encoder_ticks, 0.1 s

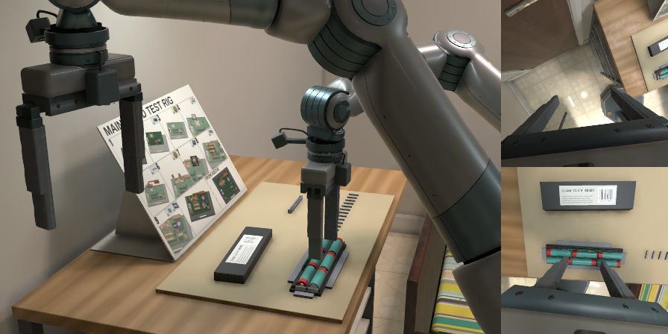R joints 121 22 -106 106 -64 80 -115, 534 -55 61, 0 0 -100, 20 -98 0, 79. L joints 142 -9 114 70 38 97 126, 559 458 307, 0 0 -100, 0 -100 0, 128. Torso joints 453. Base. Camera -47 962 599, 56 -76 -32, -81 -59 -1
3422,2301,837,3251,1324,2953,741,79,3666,1947,3344,2850,2481,3157,3484,128,453,0,0,2048

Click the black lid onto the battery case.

3425,2281,819,3199,1336,2952,834,79,3665,1947,3345,2850,2481,3157,3484,128,453,0,0,2048
